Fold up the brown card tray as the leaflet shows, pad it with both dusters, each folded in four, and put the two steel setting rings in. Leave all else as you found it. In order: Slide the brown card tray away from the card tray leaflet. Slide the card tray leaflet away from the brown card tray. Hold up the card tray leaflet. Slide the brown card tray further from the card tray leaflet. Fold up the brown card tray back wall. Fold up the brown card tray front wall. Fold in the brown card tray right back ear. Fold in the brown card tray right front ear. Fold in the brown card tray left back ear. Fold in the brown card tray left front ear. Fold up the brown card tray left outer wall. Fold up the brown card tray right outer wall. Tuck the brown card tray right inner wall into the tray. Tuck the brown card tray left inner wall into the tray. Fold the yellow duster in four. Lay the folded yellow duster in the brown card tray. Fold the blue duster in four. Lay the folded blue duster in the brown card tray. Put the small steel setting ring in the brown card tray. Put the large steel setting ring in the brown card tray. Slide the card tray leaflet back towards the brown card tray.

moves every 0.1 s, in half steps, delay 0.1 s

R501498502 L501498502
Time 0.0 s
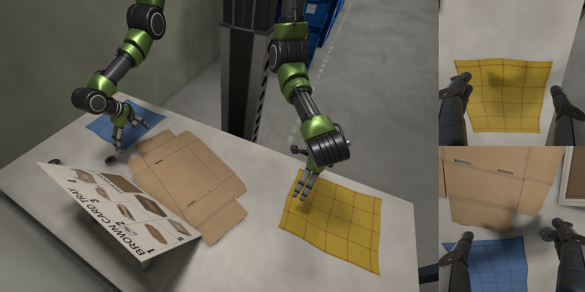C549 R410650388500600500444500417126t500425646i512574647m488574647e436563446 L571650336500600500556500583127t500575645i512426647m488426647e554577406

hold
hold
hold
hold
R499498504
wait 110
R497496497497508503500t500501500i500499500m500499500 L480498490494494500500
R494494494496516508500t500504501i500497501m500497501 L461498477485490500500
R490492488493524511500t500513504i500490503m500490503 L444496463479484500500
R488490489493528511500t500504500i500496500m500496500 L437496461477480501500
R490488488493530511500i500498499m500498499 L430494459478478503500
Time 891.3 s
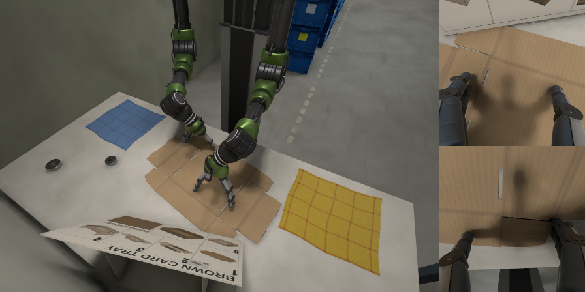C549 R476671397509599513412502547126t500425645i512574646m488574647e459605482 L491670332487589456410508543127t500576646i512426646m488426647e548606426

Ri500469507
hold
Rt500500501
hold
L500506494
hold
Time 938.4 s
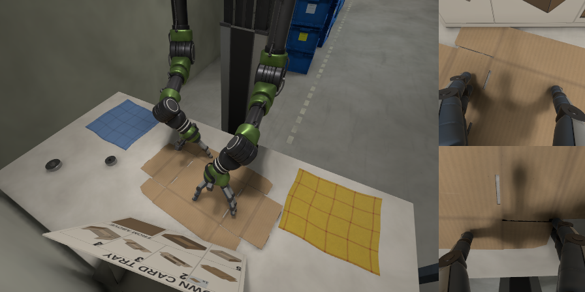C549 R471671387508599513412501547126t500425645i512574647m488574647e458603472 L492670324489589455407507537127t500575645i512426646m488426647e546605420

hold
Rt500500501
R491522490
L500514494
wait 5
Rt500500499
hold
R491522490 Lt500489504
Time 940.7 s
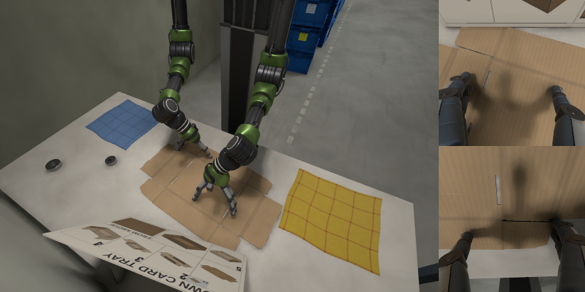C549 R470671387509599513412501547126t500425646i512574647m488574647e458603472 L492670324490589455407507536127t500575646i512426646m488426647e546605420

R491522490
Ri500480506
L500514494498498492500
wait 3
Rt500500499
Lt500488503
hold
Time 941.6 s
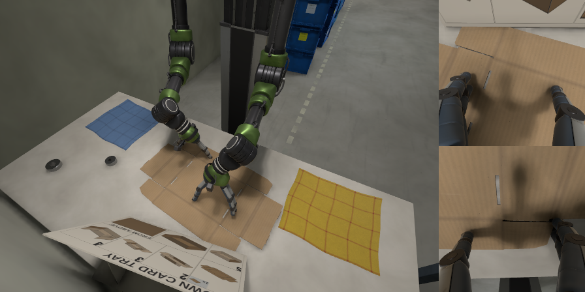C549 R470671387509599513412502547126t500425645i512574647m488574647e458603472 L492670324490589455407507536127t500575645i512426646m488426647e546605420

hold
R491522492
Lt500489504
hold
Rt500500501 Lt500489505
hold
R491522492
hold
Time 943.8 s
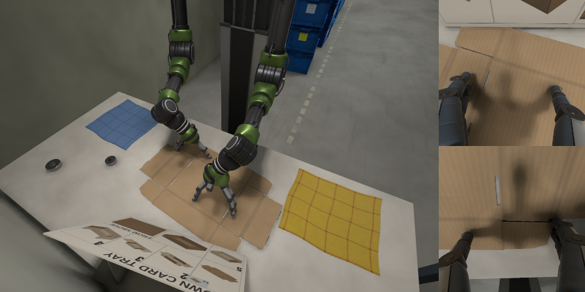C549 R470671386508599513412501547126t500425645i512574647m488574647e457603471 L492670324490589455407507536127t500575646i512426646m488426647e546605420

R491522492t500500501
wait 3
R493522492
L500516494t500490503
hold
R491522492
L500514494499498492500
hold
hold
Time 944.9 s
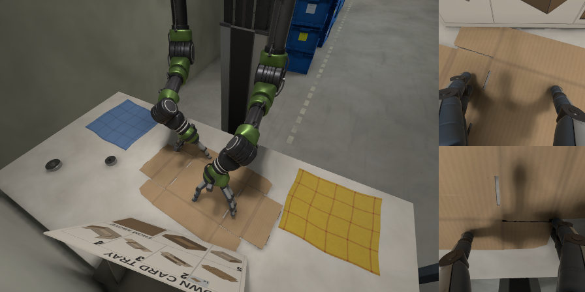C549 R470671386509599513412502547126t500425646i512574647m488574647e457603471 L492670323490589455407507535127t500575645i512426646m488426647e546605420

L500514494498498492500t500490504
R493522492
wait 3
R491522492
Rt500500499
hold
R493522492
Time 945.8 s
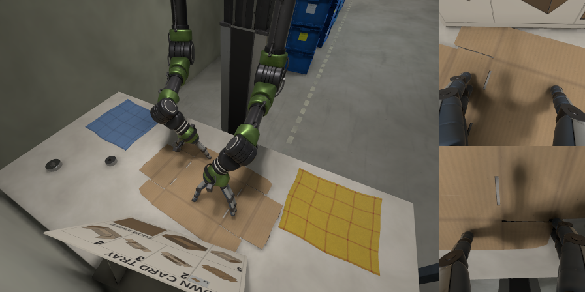C549 R469671386509599513412501547126t500425645i512574647m488574647e457603471 L492670323490589455407507535127t500575645i512426646m488426647e546605420

hold
Rt500500501
hold
hold
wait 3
R493522492 Lt500490504
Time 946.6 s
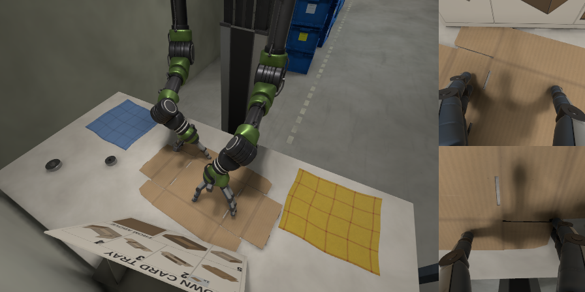C549 R469671386509599513411502547126t500425646i512574647m488574647e457603471 L492670323490589455407507535127t500575645i512426646m488426647e546605420

hold
hold
R491522492
Rt500500499
Ri500480505
hold
hold
Ri500480506
R493520492t500500501
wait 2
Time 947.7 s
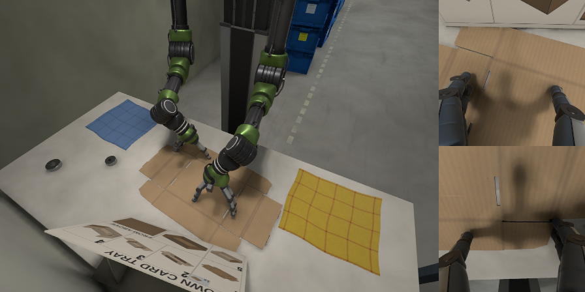C549 R469671386508599513411501546126t500425645i512574646m488574647e457602470 L492670323490589455407507535127t500575646i512426646m488426647e546605420

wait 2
R493522492i500479506
hold
L500514494499498492500
Ri500479507
R491522492
L500514494498498492500
R491522492
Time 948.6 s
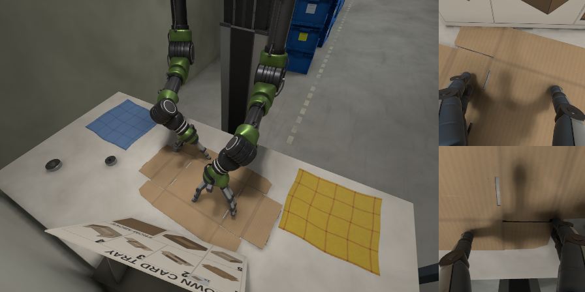C549 R469671386509599513411502546126t500425646i512574647m488574647e457602470 L492670323490589455406507535127t500575646i512426646m488426647e546605419

Ri500479506
Rt500500499
Lt500490503
hold
R493522492
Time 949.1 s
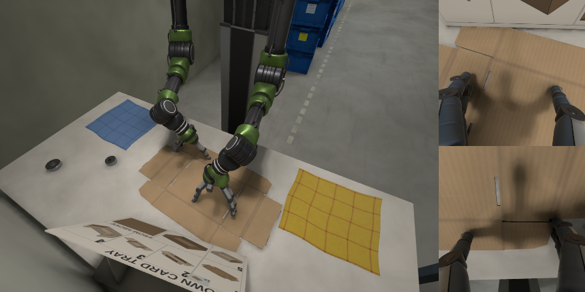C549 R469671385508599513411501546126t500425645i512574647m488574647e457602470 L492670323490589455406507534127t500575645i512426646m488426647e546605420

Rt500500501
hold
Lt500490504
Ri500479505
R491522492
hold
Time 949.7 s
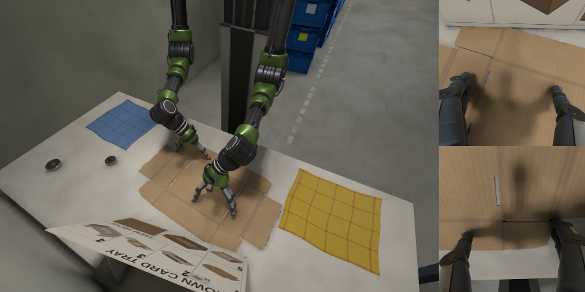C549 R469671385509599513411502546126t500425646i512574646m488574647e457602470 L492670323490589455406507534127t500575645i512426646m488426647e546605420

hold
hold
Rt500501500
hold
Ri500479506
R493522492
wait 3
L499514496500498494500
Ri500479507
Lt500491504
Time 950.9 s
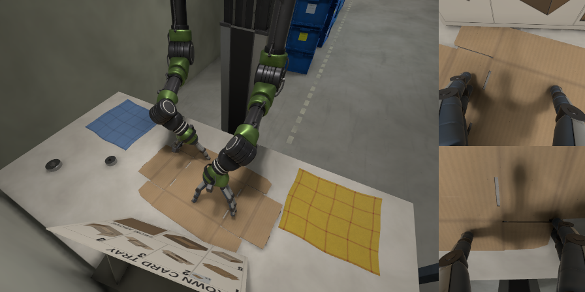C549 R468671385508599513411502546126t500425645i512574646m488574647e457602470 L491670323490589455406507534127t500574646i512426646m488426647e546605420

L500514494
R491522492
hold
L498514494498498492500t500491503
hold
Ri500478506
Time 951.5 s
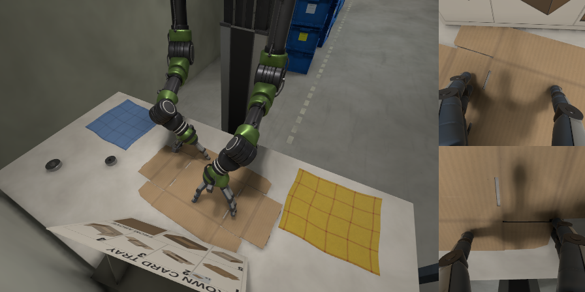C549 R468671385508599513411501546126t500425645i512574647m488574646e457602469 L491670323490589455406507534127t500574646i512426646m488426647e546605420

Lt500492502
hold
hold
hold
Ri500478505 Lt500493503
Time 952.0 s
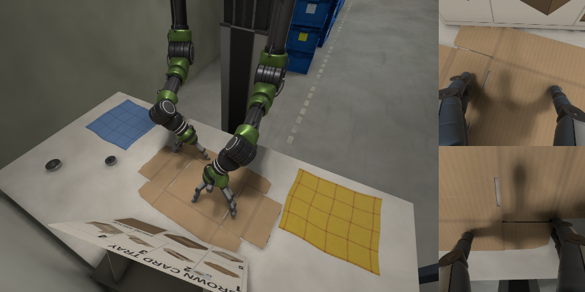C549 R468671385508599513411501546126t500425645i512574646m488574646e457602469 L491670323490589455406507533127t500574645i512426646m488426647e546605420

R493522492
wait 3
Rt500500499 Lt500493503
hold
Rt500499500i500477507
R492520494
Rt500500501
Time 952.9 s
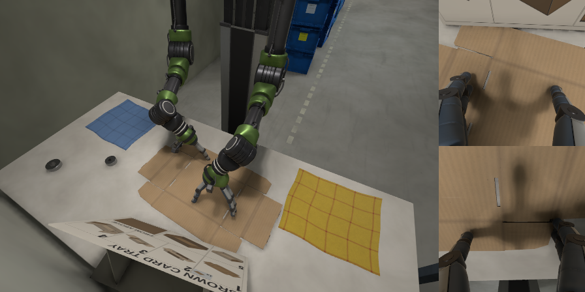C549 R468671385508599513411501546126t500424645i512574646m488574646e457602469 L491670323491589455406507533127t500575646i512426646m488426647e546605420

Lt500494503
R494522494
hold
Rt500501500 Lt500494502
L499514496
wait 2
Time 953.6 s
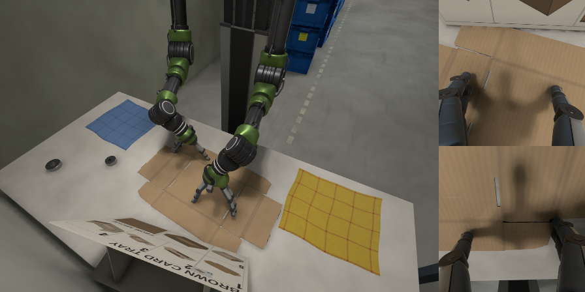C549 R468671384508599513411501546126t500425645i512574646m488574646e457602469 L491670323491589455406507533127t500575646i512426646m488426647e546605419

Lt500494502
R494522494
hold
Ri500476507 L499514496499498492500
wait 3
R494520494
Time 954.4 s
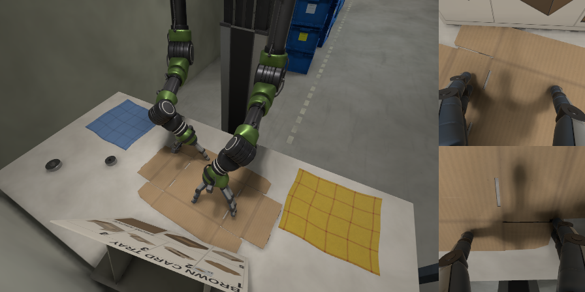C549 R468671384508599513411501546126t500425645i512575647m488574646e457602469 L491670323491589455406507533127t500575646i512426646m488426647e545605419

hold
hold
Lt500496501
R494522495i500475506 Lt500497501
hold
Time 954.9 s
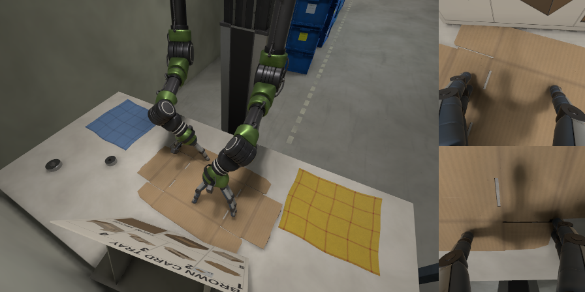C549 R468671384508599513411502546126t500425645i512575646m488574646e457602468 L492670322491589455406507533127t500574646i512426646m488426647e545605419

R494522495
hold
Ri500475507 Lt500498501
R494520495
hold
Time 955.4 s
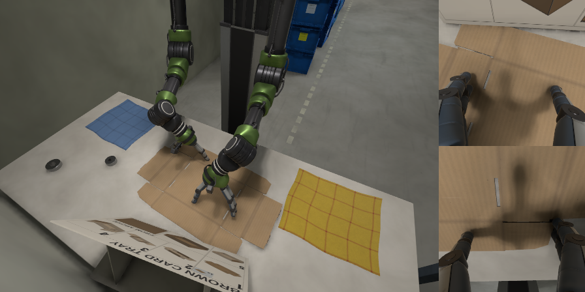C549 R467671384508599513411502546126t500425645i512575646m488574646e457602468 L492670322491589455406507532127t500575645i512426646m488426647e545605419

Ri500474507 Lt500498501
hold
hold
hold
Lt500497502
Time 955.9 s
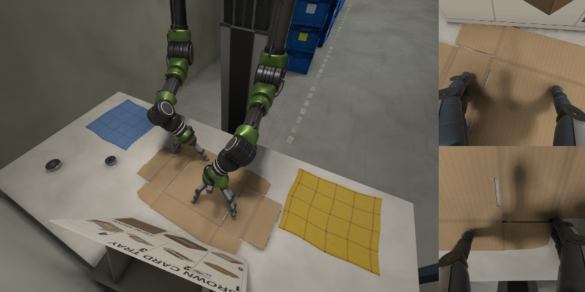C549 R467671383508599513411502545126t500425645i512574647m488574646e457602468 L492670322491589455406507532127t500576645i512426646m488426647e545605419

R495522497
Lt500496502
Lt500496502
L497512499
Lt500495502
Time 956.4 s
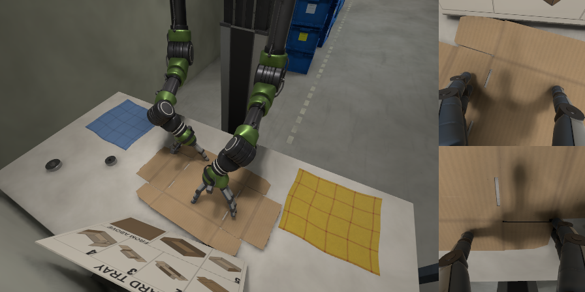C549 R467671383508599513411502545126t500425645i512574647m488574646e457602468 L491670322491589455406507532127t500577645i512426646m488426647e545605419

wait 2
Lt500494502
hold
R497522497 L499512498499498492500
Lt500494502
Rt500499500
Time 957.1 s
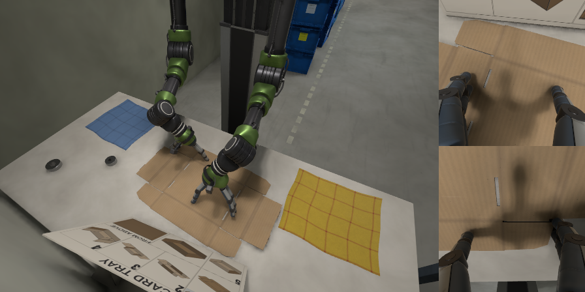C549 R467671383508599513411502545126t500425645i512574647m488574646e457602468 L491670322492589455406507532127t500576645i512426646m488426647e545605419

L499514498498500494500t500493502
R495522497
Lt500493503
Rt500501500
hold
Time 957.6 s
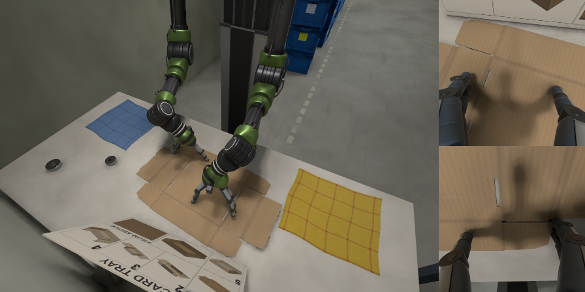C549 R467671383508599513411501545126t500425645i512574647m488574646e456602468 L491670322491589455405507532127t500576645i512426646m488426647e545605419

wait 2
Lt500492503
Ri500475506
R495522497
L499512496499498492500t500492504
hold
R497522497i500476506
hold
R497522497
hold
Ri500477506
R497522497
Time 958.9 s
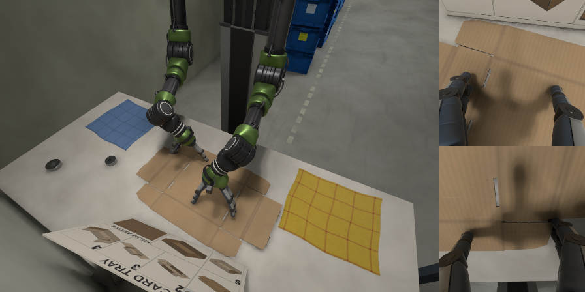C549 R466671383508599513411501545126t500425645i512573647m488574646e456602467 L491670322492589455405507532127t500575646i512426646m488426647e545605419

Lt500492502
hold
hold
R497522497i500478506
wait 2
R495522497
Ri500478506
Lt500493503
hold
